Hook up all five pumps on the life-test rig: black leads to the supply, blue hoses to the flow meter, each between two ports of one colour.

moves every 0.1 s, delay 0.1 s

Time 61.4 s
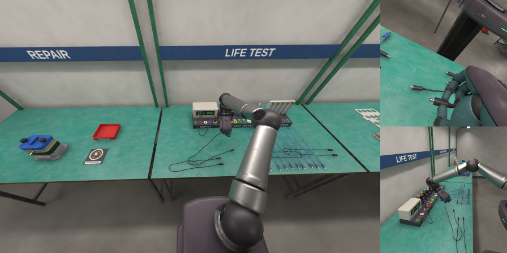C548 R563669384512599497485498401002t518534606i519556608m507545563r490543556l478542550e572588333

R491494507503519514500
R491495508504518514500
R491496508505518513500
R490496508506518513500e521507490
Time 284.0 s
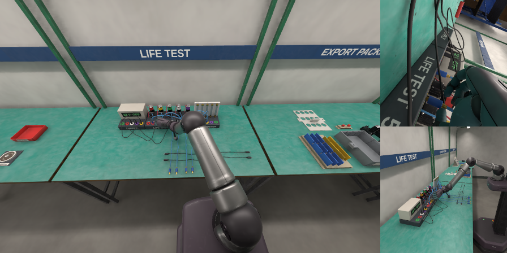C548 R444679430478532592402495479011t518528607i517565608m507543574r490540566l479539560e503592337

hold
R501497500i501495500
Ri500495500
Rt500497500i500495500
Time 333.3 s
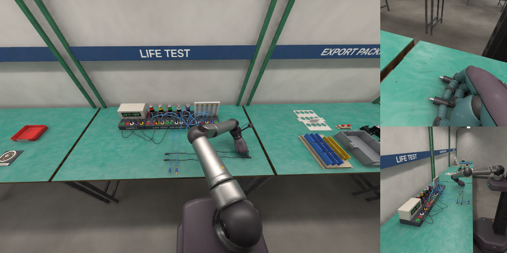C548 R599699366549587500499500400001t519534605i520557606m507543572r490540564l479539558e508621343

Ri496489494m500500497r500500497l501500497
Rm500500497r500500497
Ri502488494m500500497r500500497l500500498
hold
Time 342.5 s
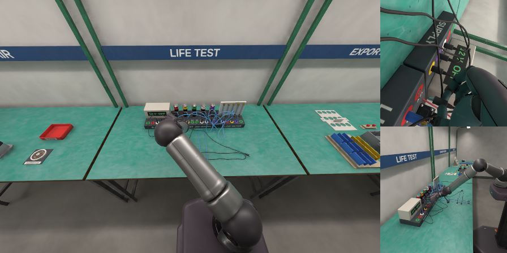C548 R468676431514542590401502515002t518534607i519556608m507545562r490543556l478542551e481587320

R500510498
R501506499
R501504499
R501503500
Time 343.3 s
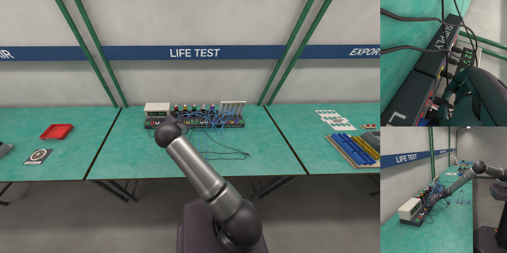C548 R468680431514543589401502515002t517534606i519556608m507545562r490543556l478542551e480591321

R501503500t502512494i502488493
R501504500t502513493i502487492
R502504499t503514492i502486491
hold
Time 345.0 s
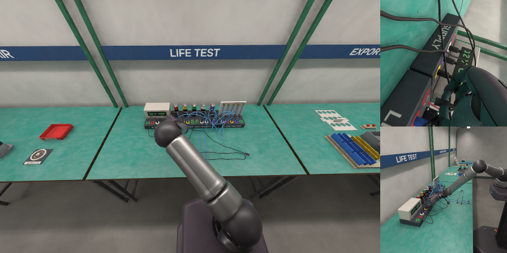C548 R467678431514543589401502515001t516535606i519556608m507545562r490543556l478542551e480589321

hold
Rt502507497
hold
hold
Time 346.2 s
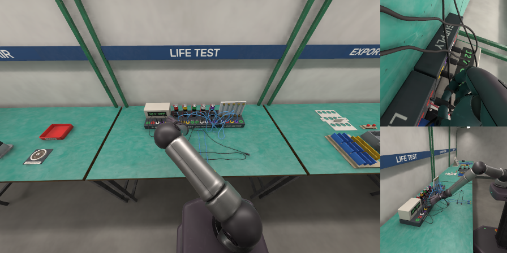C548 R468680431514540590401500515002t517534607i519556608m507545562r490543556l478542551e479592321

R501502498
R501502498t502509496i502491495
R501503499t502510495i502490494
R501503501t502512494i502488493
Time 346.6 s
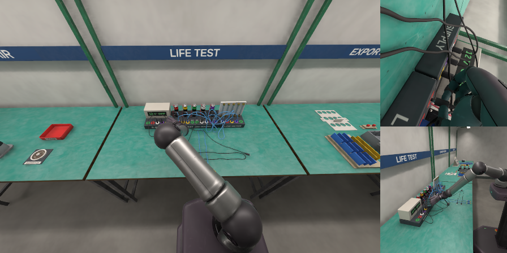C548 R467681431514540590401500515002t516534606i519556608m507545562r490543556l478542551e479593321

Rt503513493i502487492
R502503499t503514493i502486492
R503503498500500500500i500485491
hold
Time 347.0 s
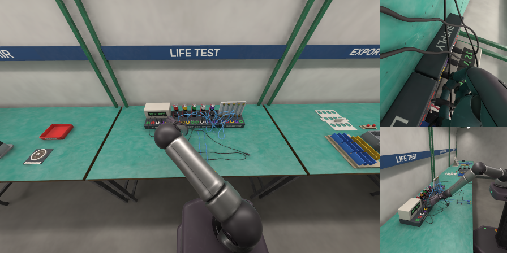C548 R467681432514540591401500515001t515535606i520556608m507545562r490543556l478542551e479593322

Rt505514492
hold
hold
R504504498t506521487i505479485m500500501r500499501l500500501
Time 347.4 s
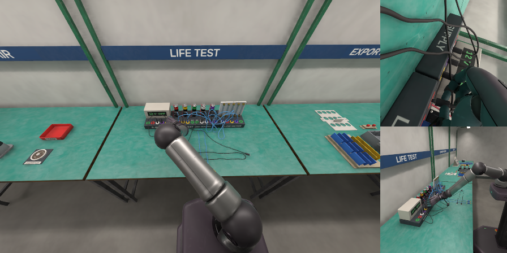C548 R467681431513540591401500515001t515535606i519556608m507545562r490543556l478542551e479593322

R505507498t507527481i506475479
R506509498
R507510498r500501499
R507511499t507527481i507474479m500500499l500500499
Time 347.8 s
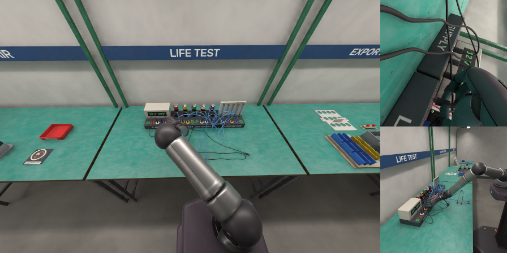C548 R467682432513540591401499514000t515536606i518556608m507545563r490542557l478542551e479594322

R508513500
R510513499
R513514497
R511515494
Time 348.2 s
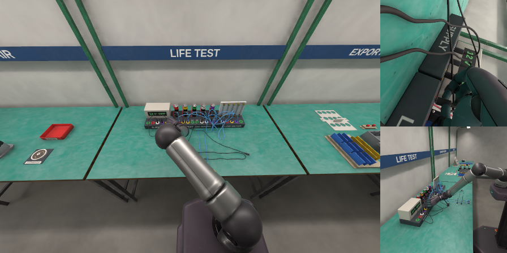C548 R468682432513539591401499514000t513537605i518557609m507545562r490543556l478542551e479595323

R507515492i507471477l501500500
R503513495
R500512499
R503512502
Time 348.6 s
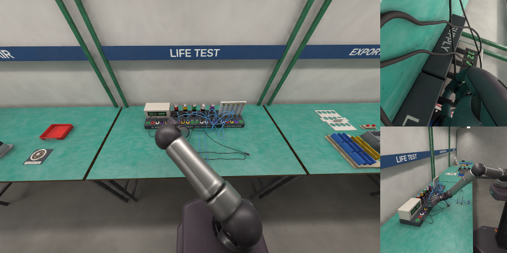C548 R468683431513539591401499515000t513539605i518559609m507545562r490543556l478542551e479595323

R507512504
R510512502
R511511499
R506507497
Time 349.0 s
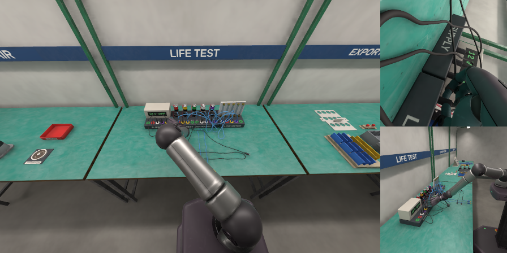C548 R468684432513539591401499514000t513539605i518559609m507545562r490543556l478542551e479596324

R500502497t508523482i507470477
R498501497t506517488i505477484m500499503r500499502l500499501
R499501497t505503498i502493494m500498507r500498505l501498505
R500501497t503492502i499505499m499500508r500496507l500499506
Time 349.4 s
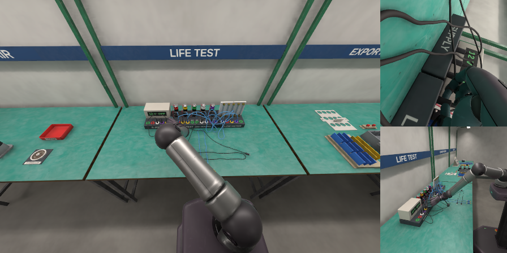C548 R468683431513540591401500515000t514538605i518558609m507544564r490543557l478542551e479595322

Rt503490503i499508499m499500509r500498508l501498507
Rt503489503i499509500r500499505
Rt502492500i500505500r500501503
Ri500501500r500500502l500500501
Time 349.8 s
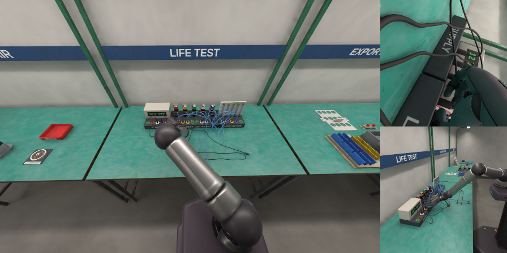C548 R468684430514540590401500515012t518528608i518566608m506544574r490540565l479539559e479595322

Rr500500501
R501498500t500499499
R500496501i499499500
R500490501t500501500
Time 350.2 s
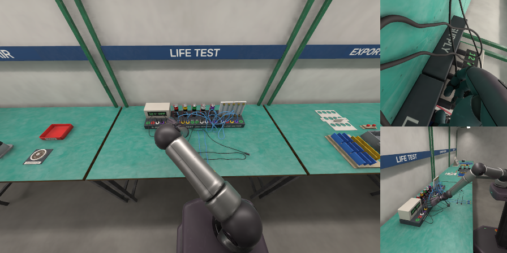C548 R468684430514540590401500515015t518525606i518566608m506544574r490540566l479539559e479595322

R500485501
R501484500
R501488500t499501500
R501493499t499502500
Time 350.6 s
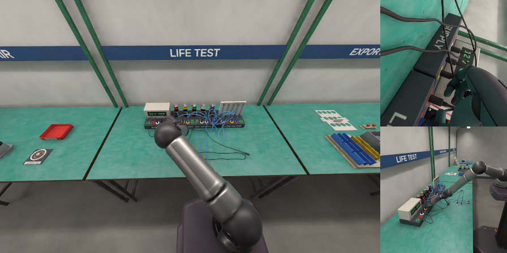C548 R468679431514540591401500515014t518527606i517566608m506544574r490540566l479539559e479592321

hold
hold
hold
R501496490
R501492481e492490487
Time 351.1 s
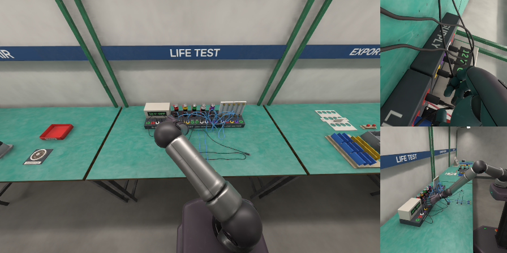C548 R468678431514540590401500515012t517528606i517566608m506544574r490540566l479539559e480590321

R501485469
R502480462
R502475457
R502472456
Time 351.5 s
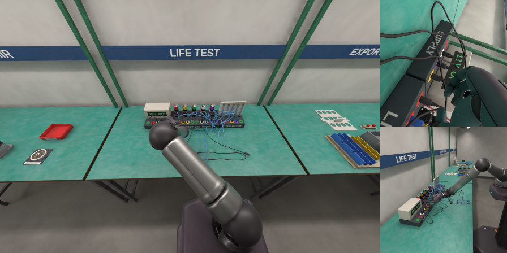C548 R468674422513540591401500515012t517528606i517566608m506544574r490540566l479539559e477584315

R502470458
R502471463
R502480475
hold
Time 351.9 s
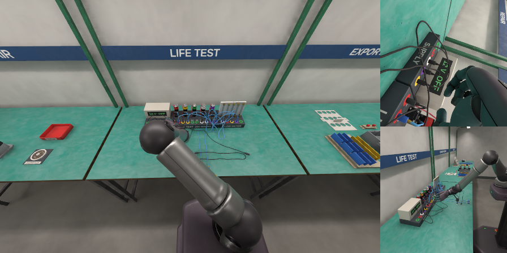C548 R468664408513540591401500515012t517528606i517566608m506544574r490540566l479539559e476572304

R501497496
hold
hold
hold
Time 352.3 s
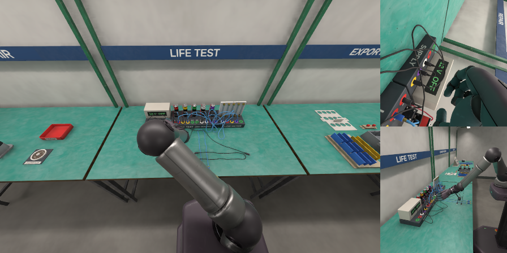C548 R468662405514540591401500515012t517528606i517566608m506544574r490540566l479539559e477569302

R501487499
R501473499
R501459499
R502452499
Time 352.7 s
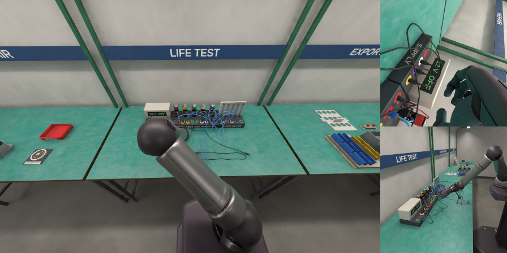C548 R468657405513540591401500515012t517528606i517566608m506544574r490540566l479539559e478566300

R502448499
R502447499
R501450499
R501455499
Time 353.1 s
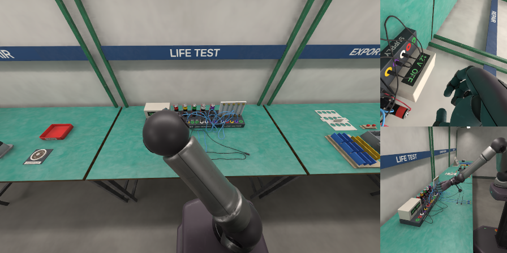C548 R468639405513540591401500515012t517528606i517566608m506544574r490540566l479539559e486554294

R501469499
hold
R501495500
hold
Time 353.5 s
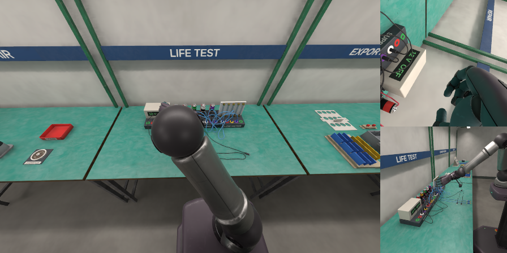C548 R468630405513540590401500515012t517528606i517566608m506544574r490540566l479539559e493547289

hold
hold
R503500499500500499500
R507504502500501497500
R513509506499503493500
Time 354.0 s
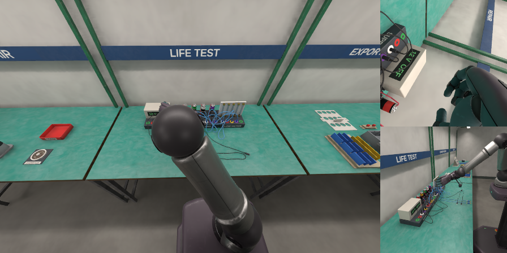C548 R468630405514540590401501515012t517528606i517566608m506544574r490540566l479539559e493547289

R520516510498504489500e499506510
R527522513497505485500e503506516
R535527515496506481500e506507521
R543532517494506477500e508508525
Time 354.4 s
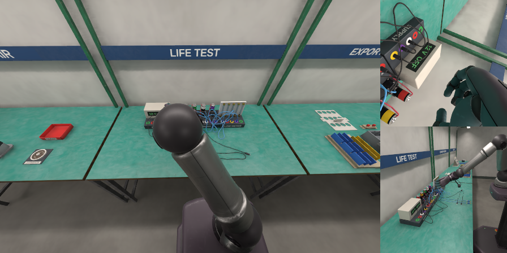C548 R476636409524540588403515519012t517528606i517566608m506544574r490540566l479539559e493549292

R550536516491507473500e510509528
R558539514488506470500e513510532
R564540511485506469500e517511534
R571542507482505468500e522513537
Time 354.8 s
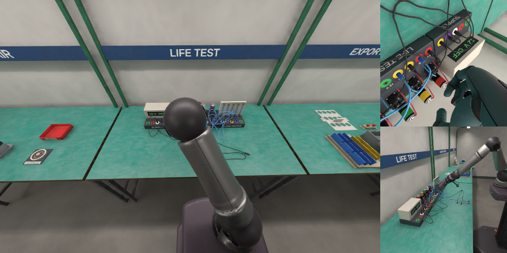C548 R494649414544539581415548522012t517528606i517566608m506544574r490540566l479539559e496552301

R575541502479504468500
R577540495475503469500
R579536489471501470500
R579532483467500473500
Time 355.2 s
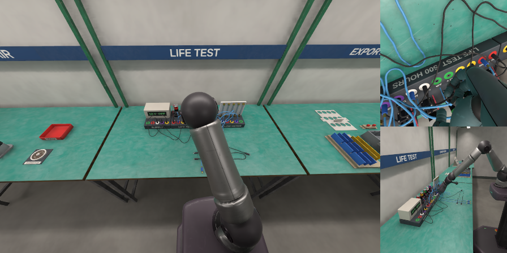C548 R521663414562538569441580508012t517528606i517566608m506544574r490540566l479539559e505557314

R578528477464499477500
R575524472462498481500
R571519468460497486500e551521527
R567513465460497491500e555521523
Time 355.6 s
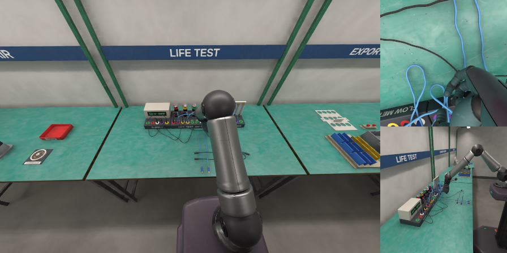C548 R547674405572546551465589469012t517528606i517566608m506544574r490540566l479539559e520563326

R563508462460497496500e558520519
R558503461461497501500e557520514
R552499461463498505500e556520509
R547495462465498508500e554520505
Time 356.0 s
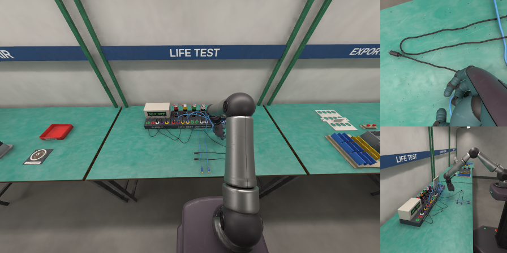C548 R568677391572563528471565430012t517528606i517566608m506544574r490540566l479539559e540569332

R542492464468499511500e551519501
R537490466472499513500e547518499
R533489469475499514500e542516496
R528488472479500513500e537515495
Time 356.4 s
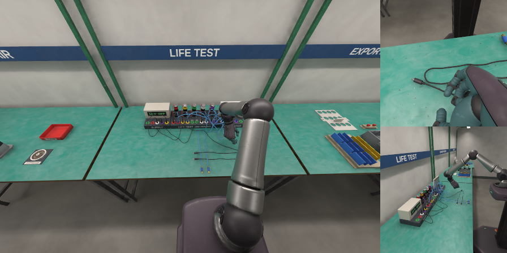C548 R582675377562579503466530411012t517528606i517566608m506544574r490540566l479539559e558575332

R523488476482500512500e531513494
R518490479486501511500e525511495
R514492484490501509500e519508495
R509494489493501506500e513506496
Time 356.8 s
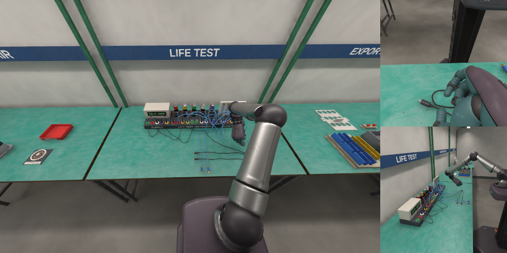C548 R589672369549586486463506407012t517528606i517566608m506544574r490540566l479539559e570579330

R505496493496500504500
hold
hold
hold
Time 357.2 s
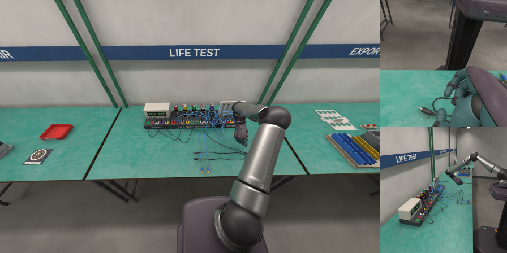C548 R591671366545588482463500407012t517528606i517566608m506544574r490540566l479539559e573580329

hold
hold
R499500499
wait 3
R499511499
R499523499
R499532499
R500532500
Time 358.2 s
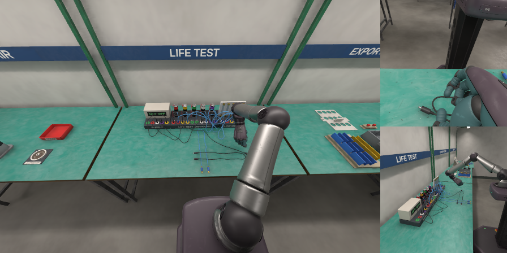C548 R591674366545588482462500407012t517528606i517566608m506544574r490540566l479539559e574582330

R500527499
R500521499
R500512499
R499505499
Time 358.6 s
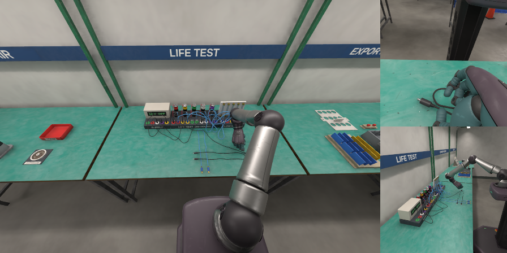C548 R591684366545588482462500407012t517528606i517566608m506544574r490540566l479539559e574589333

hold
hold
hold
R511505491500503499500
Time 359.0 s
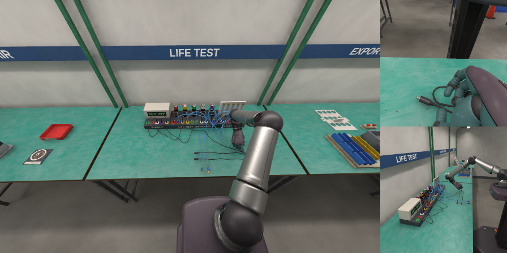C548 R590686366545588482463500407012t517528606i517566608m506544574r490540566l479539559e574590333

R520512483500505499500
R522523482500505500500
R515529487
R507529494
